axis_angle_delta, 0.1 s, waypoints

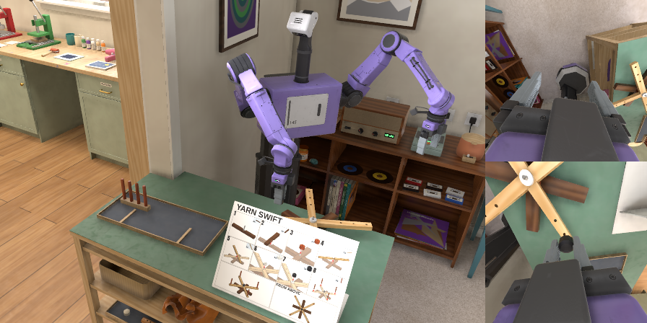R 461 -254 171, 0 0 -100, 74 -68 0, 29. L 465 389 302, 0 0 -100, 34 -94 0, 94. Base. Camera 1639 -831 1075, -82 29 -50, 32 95 3

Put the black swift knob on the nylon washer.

right position: 2.3 9.4 -0.8; rotation: 0.00 0.00 1.00 41.9; gripper: 1.7
left position: 0.0 -0.1 0.1; rotation: 0.52 -0.12 -0.85 0.4
base: 0.0 0.0 0.0
